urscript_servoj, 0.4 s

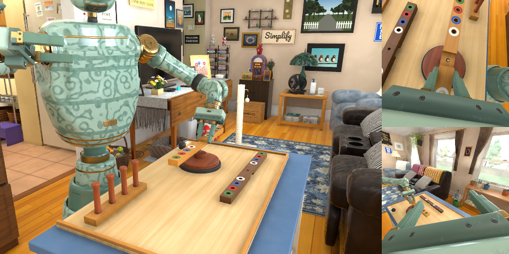R joints 19 69 8 113 -62 53 -82, 485 -296 1212, 55 83 -7, 80 -50 34, 110. L joints 36 54 -40 109 -123 77 -57, 461 213 880, 19 -54 -82, -94 -34 0, 33. Torso joints 327. Base. Camera 1180 -584 1230, -68 68 -27, 71 71 1
servoj([0.3262, 1.2123, 0.1425, 1.9712, -1.0734, 0.9326, -1.4243]) # right
rq_move(0) # right
servoj([0.6209, 0.9464, -0.6904, 1.9028, -2.1535, 1.3512, -1.0029]) # left
rq_move(178) # left
set_torso([0.327])
set_base([0.000, 0.000, 0.0000])

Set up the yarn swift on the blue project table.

servoj([0.3286, 1.2121, 0.1396, 1.9704, -1.0737, 0.9323, -1.4243]) # right
servoj([0.6039, 0.9375, -0.6939, 1.8782, -2.1508, 1.3255, -1.0194]) # left
rq_move(255) # left
set_base([0.000, 0.000, -0.0004])
